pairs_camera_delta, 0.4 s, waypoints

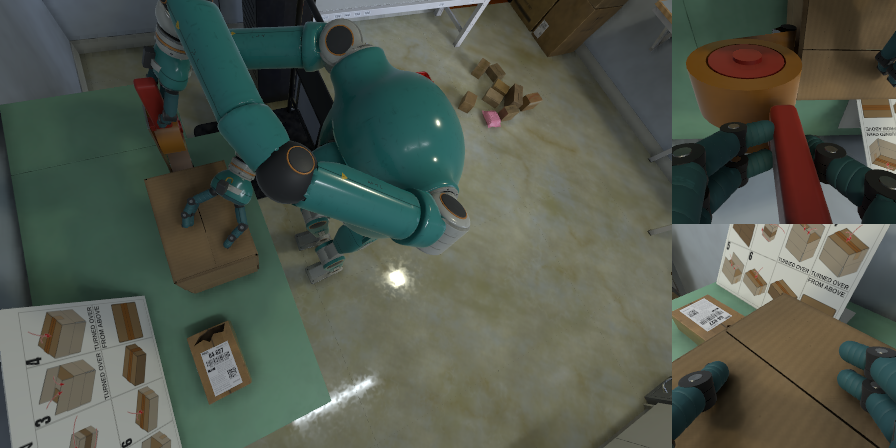R -287 17 711, -51 85 10, -86 -50 -12, 80, tips 0 -49 145, 12 48 147, -12 47 147. L -346 -219 621, -54 50 68, 40 86 -32, 16, tips 0 19 146, 12 -14 145, -12 -13 144. Base. Camera 931, 21 -33 -92

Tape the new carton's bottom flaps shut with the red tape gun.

R: position x=-2 y=+1 z=+8 rotation rx=+1.1 ry=+0.7 rz=+0.3 grip=+1 thumb thumb_x=+0 thumb_y=+0 thumb_z=+1 index index_x=+0 index_y=+0 index_z=+0 middle middle_x=+0 middle_y=+1 middle_z=+0 | L: position x=+18 y=+25 z=-28 rotation rx=-1.4 ry=+0.3 rz=-0.6 grip=-15 thumb thumb_x=+0 thumb_y=-28 thumb_z=-14 index index_x=+0 index_y=+19 index_z=-8 middle middle_x=+0 middle_y=+17 middle_z=-7 | base forward=+1 left=-1 turn_left=+0.0
